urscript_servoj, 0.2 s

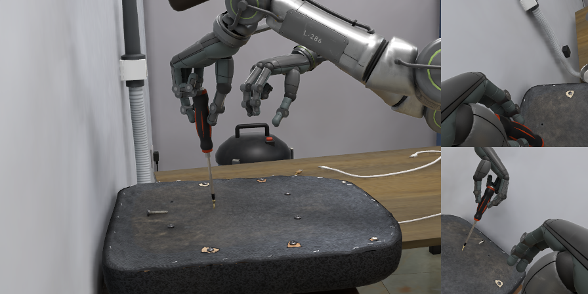R joints 48 12 81 48 -67 -18, 829 -82 374, 27 41 -87, 70 54 47, 44, tips 18 24 148, 28 86 149, 8 86 149, -12 48 79, -26 47 71. L joints 71 17 49 34 -78 -24, 914 172 423, 10 -1 -99, -81 58 -9, 19, tips 19 -38 148, 28 -73 149, 7 -76 149, -12 -48 75, -25 -47 68. Torso joints 480. Camera 677 1450 672, 16 -96 -23, -99 -15 -4
servoj([0.8333, 0.2089, 1.4118, 0.8363, -1.1770, -0.3146]) # right
rq_move(156) # right
set_thumb([0.018, 0.024, 0.148]) # right
set_index([0.028, 0.086, 0.149]) # right
set_middle([0.008, 0.086, 0.149]) # right
set_ring([-0.012, 0.048, 0.079]) # right
set_little([-0.026, 0.047, 0.071]) # right
servoj([1.2347, 0.2979, 0.8574, 0.6017, -1.3682, -0.4231]) # left
rq_move(213) # left
set_thumb([0.019, -0.038, 0.148]) # left
set_index([0.028, -0.073, 0.149]) # left
set_middle([0.007, -0.076, 0.149]) # left
set_ring([-0.012, -0.048, 0.075]) # left
set_little([-0.025, -0.047, 0.068]) # left
set_torso([0.480])

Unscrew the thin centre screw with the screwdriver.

set_middle([0.008, 0.087, 0.148]) # right
set_ring([-0.012, 0.048, 0.078]) # right
set_little([-0.025, 0.047, 0.071]) # right
servoj([1.2335, 0.2951, 0.8580, 0.5938, -1.3658, -0.4139]) # left
rq_move(246) # left
set_thumb([0.020, -0.063, 0.139]) # left
set_index([0.026, -0.063, 0.145]) # left
set_middle([0.007, -0.061, 0.143]) # left
set_ring([-0.012, -0.048, 0.072]) # left
set_little([-0.024, -0.048, 0.065]) # left
